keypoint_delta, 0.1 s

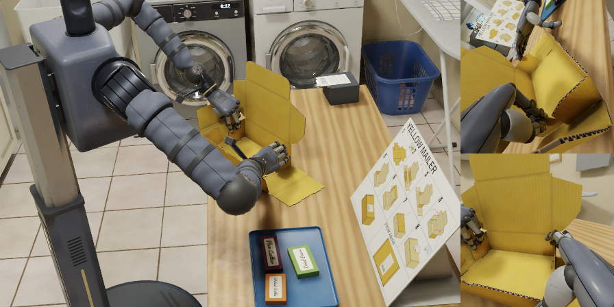R 15 1025 1518, -26 69 68, 81 -24 54, 96, tips 15 -36 106, 21 130 107, 4 130 108, -13 131 105, -31 125 83. L -61 1023 1727, 28 95 11, -65 10 75, 0, tips 15 -39 125, 25 -51 126, 6 -54 125, -10 -43 56, -22 -42 51. Base. Camera 1084, -4 55 84, 100 7 0

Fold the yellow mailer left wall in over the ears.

R501501500t499500501i500492507m500492507r500492507l502493508 L501502501499500499499500499t507481493i495513495m500505498r500500500l501501501 B500500500
